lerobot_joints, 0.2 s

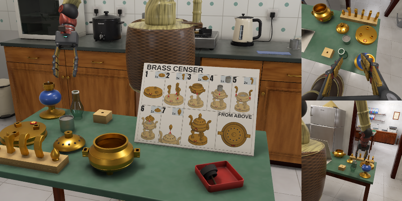R joints 60 9 61 87 75 28 45, 411 -396 193, 51 2 -86, 8 -100 2, 64. Torso joints 387. Camera 1680 58 551, -93 -6 -35, -7 100 0
{"j1.pos": 59.9, "j2.pos": 9.0, "j3.pos": 60.8, "j4.pos": 86.8, "j5.pos": 75.1, "j6.pos": 28.1, "j7.pos": 45.5, "grip.pos": 48, "t1.pos": 386.9}

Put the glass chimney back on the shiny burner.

{"j1.pos": 63.2, "j2.pos": 3.0, "j3.pos": 73.5, "j4.pos": 83.3, "j5.pos": 90.3, "j6.pos": 35.7, "j7.pos": 30.6, "grip.pos": 48, "t1.pos": 386.9}
